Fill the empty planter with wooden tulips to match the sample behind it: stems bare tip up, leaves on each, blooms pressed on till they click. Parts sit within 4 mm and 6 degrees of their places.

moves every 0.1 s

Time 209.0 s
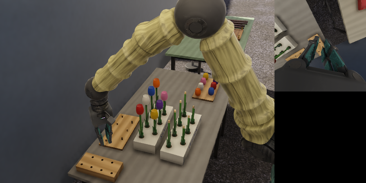C532 R458680458500600501407500464019e535545407

R501499502 B497500504
B488500500
B476500499
B464500499
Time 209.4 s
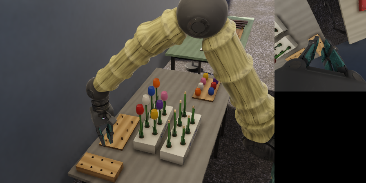C532 R461680461500600501407500464019e538545411

B454500500
B446500500
B440500500
B436500500
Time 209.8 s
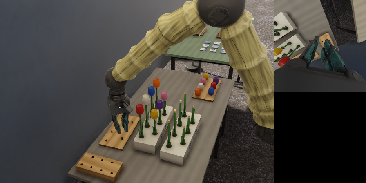C532 R476680478500600500407500464019e554545427

B435500500
B437500499
B441500499
B448500500
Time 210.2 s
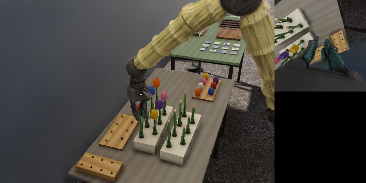C532 R495680499499600500407499464019e572545448

B456500500
B466500499
B478500500
B490500500
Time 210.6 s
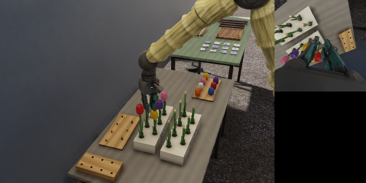C532 R506680510499600500407499464019e582545459

B498500496
B501500489
B501500480
R502499503 B500500471
